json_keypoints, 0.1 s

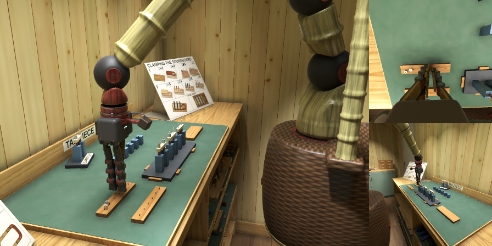R 488 421 58, 0 0 -100, 16 -99 0, 7. Camera 15 1031 444, 41 -87 -29, -90 -43 0
{"arm": {"points": [487.8, 421.3, 177.6, 485.5, 434.8, 57.6, 490.0, 408.0, 57.5]}}

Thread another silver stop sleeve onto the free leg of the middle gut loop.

{"arm": {"points": [487.4, 408.2, 215.5, 485.6, 418.0, 95.5, 488.8, 398.3, 95.5]}}
